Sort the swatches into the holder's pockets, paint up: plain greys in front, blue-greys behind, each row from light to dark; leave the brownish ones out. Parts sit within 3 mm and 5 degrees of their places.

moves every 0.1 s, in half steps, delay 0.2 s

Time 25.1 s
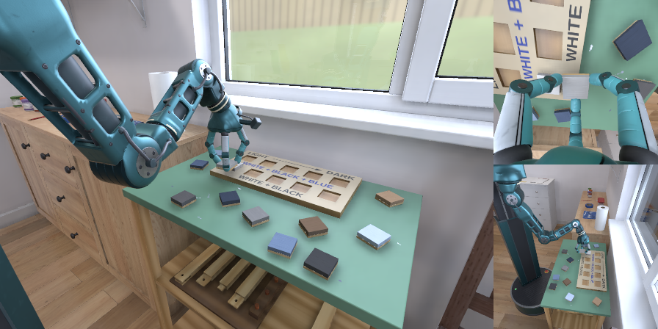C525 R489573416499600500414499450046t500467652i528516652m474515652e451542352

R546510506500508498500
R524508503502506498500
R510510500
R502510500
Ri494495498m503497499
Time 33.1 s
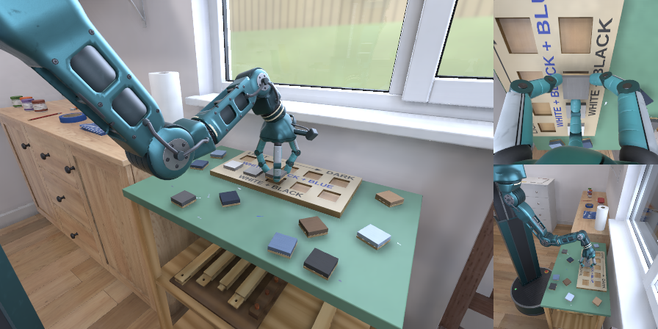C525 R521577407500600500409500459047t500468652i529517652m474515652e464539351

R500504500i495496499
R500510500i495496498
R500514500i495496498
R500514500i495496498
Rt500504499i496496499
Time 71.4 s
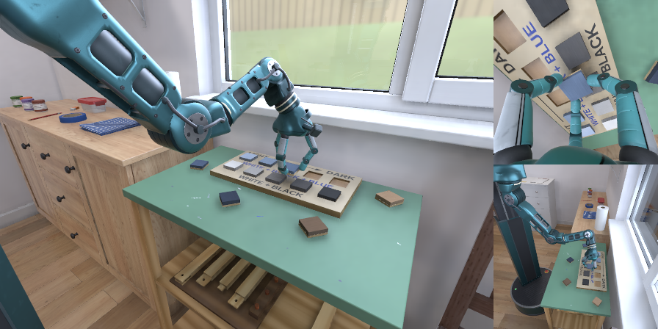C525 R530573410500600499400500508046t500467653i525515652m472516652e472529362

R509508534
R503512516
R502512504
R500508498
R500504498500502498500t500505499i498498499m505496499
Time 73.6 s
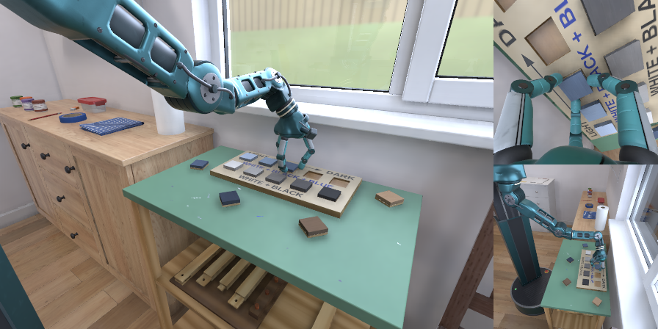C525 R533580424500600500401500511047t500466653i526515651m471517653e476517373

R500490500t500494500i505503500m495503500
R500478500i506504501m495503500
R498470500i506503501
R488470502500496500500
R474478505500490500500i502501500
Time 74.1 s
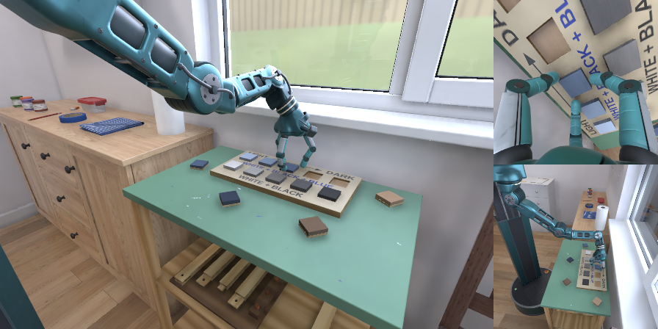C525 R533578424500600500401500511059t500460653i531518652m467519653e476517372

R450488510498482500500
R427496517498476500500
R409500520500470500500
R397500522500464502500
R391500522500462502500
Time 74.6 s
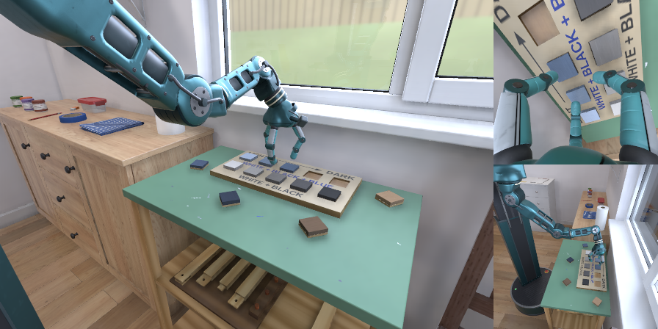C525 R522573426500600500400500499064t500459653i534520652m465520653e470523371

R391500524500462500500
R391500524500464500500
R391502524500464502500
R393506524500464502500
R393510524500464502500
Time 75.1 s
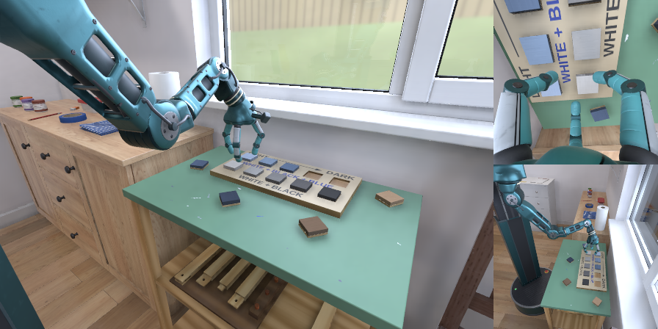C525 R494573432501600500406501465064t500459653i534520652m465520653e455533367

R403514520500466502500
R419516517500472500500
R441516512500480500500
R464514509500488502500
R482508505500494502500
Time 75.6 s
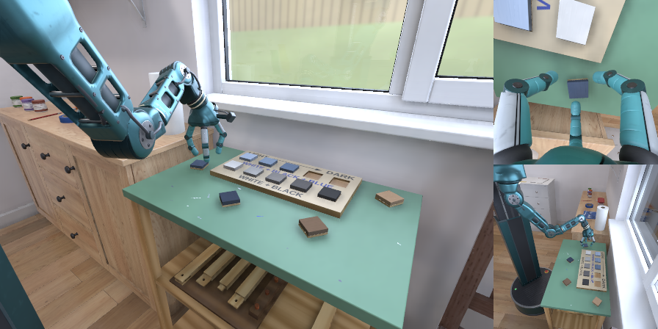C525 R467575438501600500422500438064t500459653i534520652m465520653e443536364

hold
hold
hold
R502506500
R502516498
R502524498
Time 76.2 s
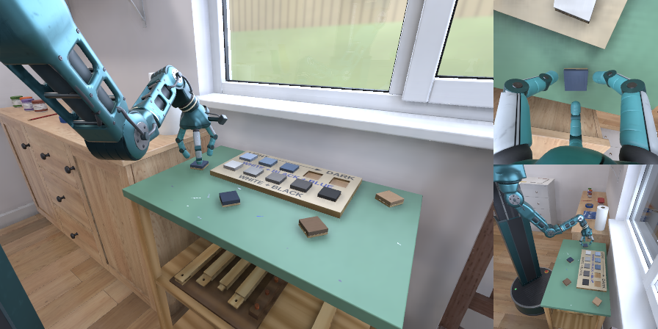C525 R462577439500600500425500434064t500459653i534520652m465520653e442537364

R500524500
R500518500
R500512500
hold
hold
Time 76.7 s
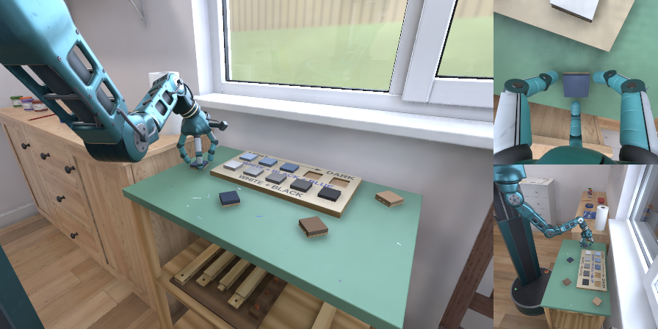C525 R462582439500600500425500434064t500459653i534520652m465520653e442537363

hold
Rt500507499i496498500m505497500
Rt500512499i491495500m510494500
Rt500512500i490494501m511494500
Rt500503499i497498499m504498499
Rt500502498i495497498m502499498
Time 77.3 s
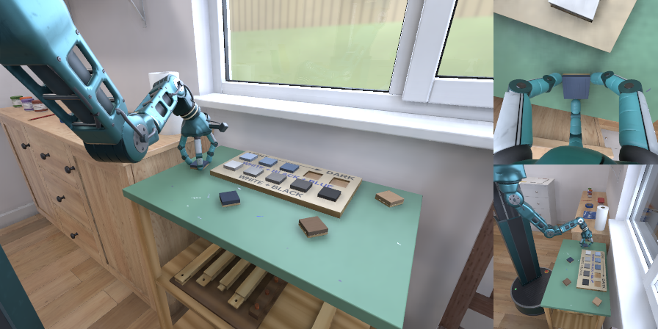C525 R463583439500600500425500434050t500467652i530517652m471517653e442537363

Rt500503498
R500494500t500507499i492496498m505497499
R500482498
R506470498
R516462495500502500500
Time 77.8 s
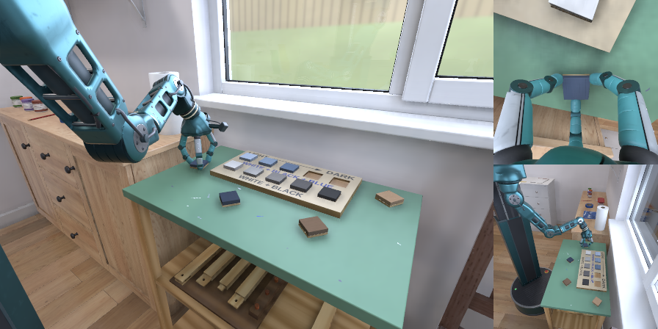C525 R463582439500600500425500434047t500468652i529517652m474515652e442537363

R534460489500504500500
R557468482500506500500
R575478477500508500500
R589490472500508500500
R597498470500510500500
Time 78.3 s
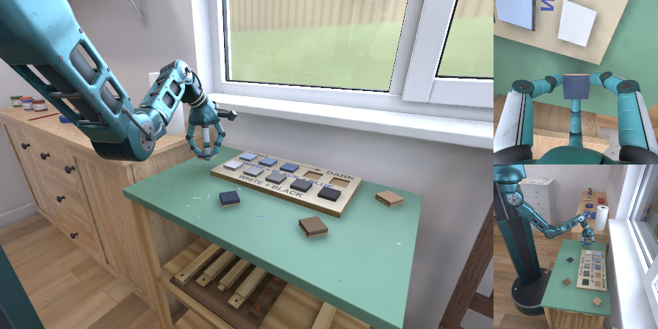C525 R472573436500600500423500436047t500468653i529517652m474515652e445537364

R599500468500510500500
R599500470500510500500
R599500470500510500500
R599500468500510500500
R599500468500510498500
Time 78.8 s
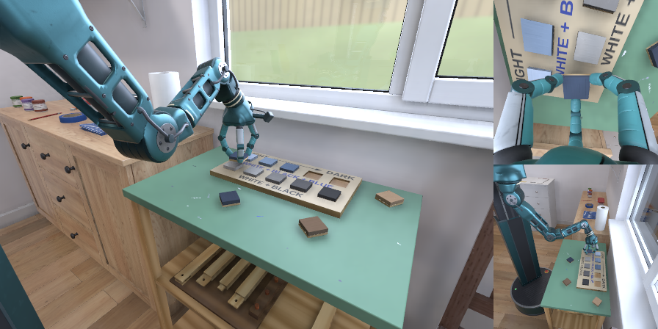C525 R500573428500600500417500444047t500468653i529517652m474515652e458535361

R599500470500510498500
R599500468500510498500
R599500468500510500500
R599502470500510500500
R593506472500510498500
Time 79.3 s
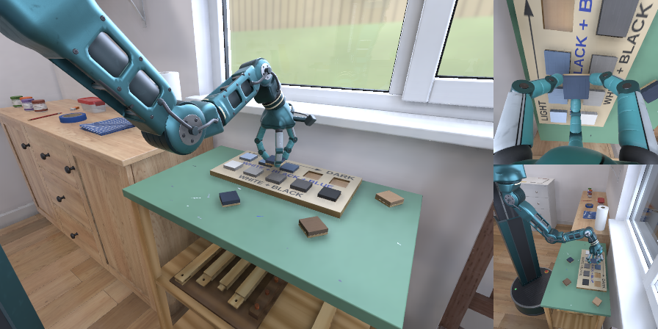C525 R525573420500600500413500451047t500468653i529517652m474515652e469532361

R581510473500508498500i493495498m503498499
R563512479500506498500
R543508486500504498500i493495498
R524508493i493495498
R510512498i493495498
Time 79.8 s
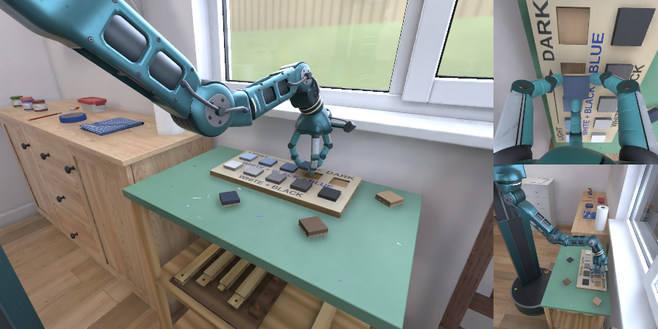C525 R546575413500600499409499458047t500468653i529517652m474515652e482523361

R502512500i493494498m503499499
Ri493494498
Ri493494498
Rt500506498i493494498
Ri493494498
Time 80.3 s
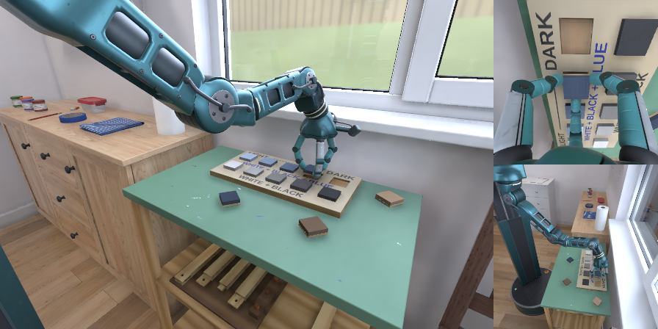C525 R548577413500600500409500458047t500468653i529517653m474515652e483522361

R500502500500502500500i493494498
R500504502i493494498
R500508502500502500500i493494497
R500514502i493494497
R500514500i493494497
Ri493494498
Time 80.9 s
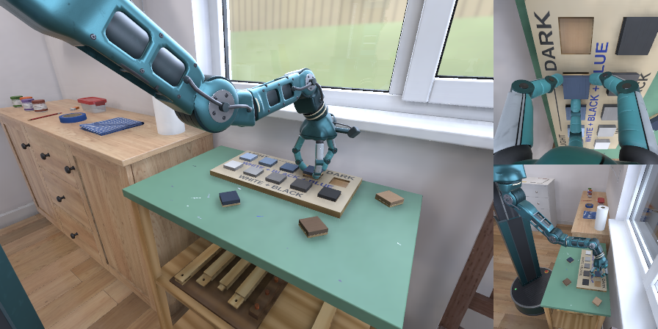C525 R548579413500600499409500459047t500468653i529517652m474515652e483522361

Ri493494498
Ri493494498
Ri493494498
Rt500503499i497497499m501499500
R500502500t500501500i499500500m501500500
Rt500499500i501500500m499501500
Rt500498500i501501500m498501500
R500498500t500498500i502501500m497501500
R500494500t500497500i503502500m497502500
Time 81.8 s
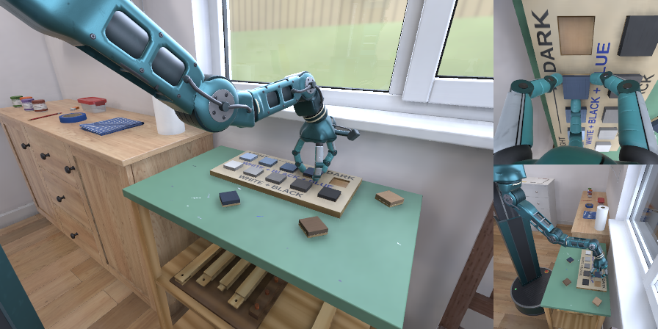C525 R548580413500600500409500459049t500467653i530517653m473515652e483522361

R500484500t500493500i506504500m493504500
R500472500t500494500i504502500
R494468496500502500500
R484472493500506500500
R469482487500510502500
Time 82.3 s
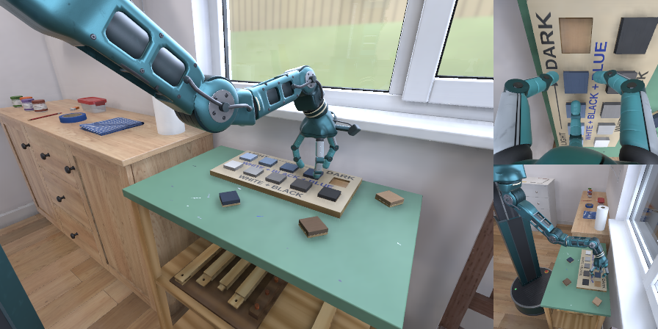C525 R548576413501600500409500459063t500460653i535520653m466519652e483522361

R451492478500516500500
R431500469500524500500
R417500463500528502500
R412500460500530502500
R408500460498530500500
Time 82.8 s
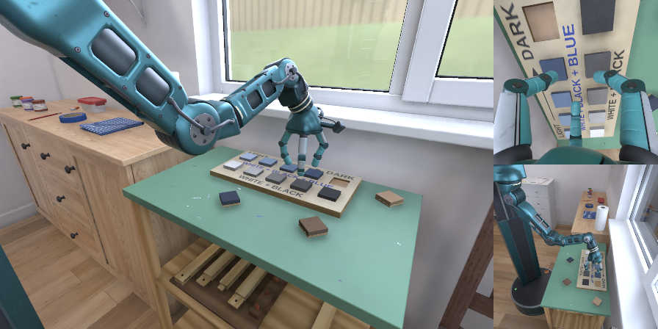C525 R533573406500600500403500476064t500459653i535520653m465520652e472533355

R408502460498530500500
R408502460498530502500
R410504458498532502500
R410506460498532502500
R413512462498528502500
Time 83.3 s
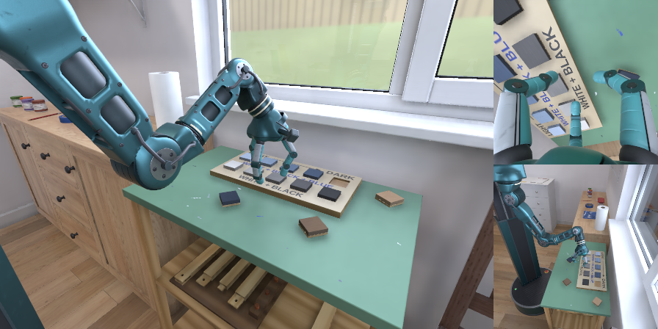C525 R511573396501600500400501501064t500459653i535520653m465520652e459542348

R423518467500524502500
R441518474500520502500
R461516482498514502500
R478510491498508502500
hold
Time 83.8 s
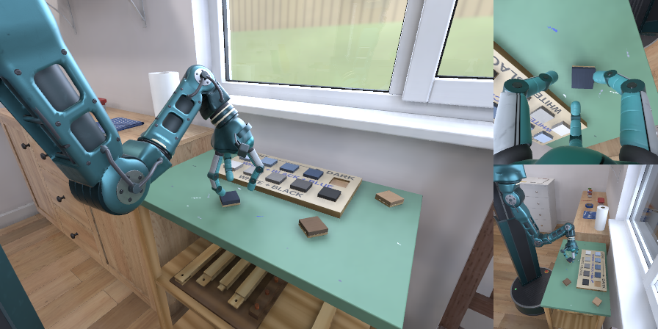C525 R492576388501600501403501524064t500459653i535520653m465520652e448547339

R498500500
hold
R500500500
R500504500
R500512498
R498520498
R498524500
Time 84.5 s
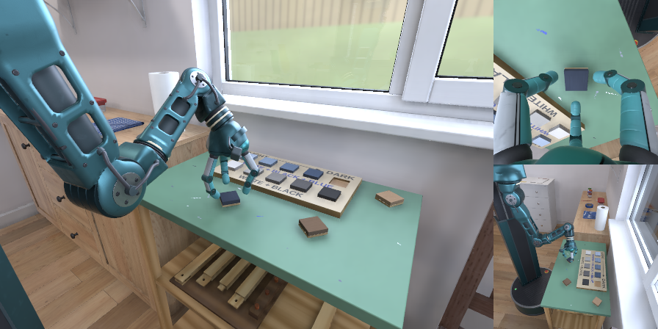C525 R490577387500600500403500526064t500459653i535520653m465520652e446548338

R498522500
R500516500
hold
R500502500
hold
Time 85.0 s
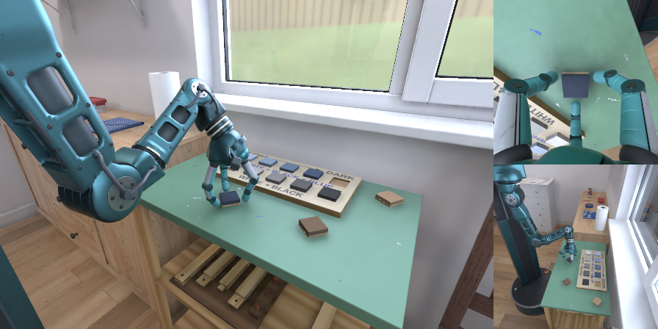C525 R489583387500600500403500526064t500459653i535520653m465520652e445548336

hold
Rt500504500i497499500m502499501
Rt500509500i493496500m507496501
Rt500513500i489494500m510494500
Rt500503499i497498499m503498499
Rt500505498i494496498m506497498
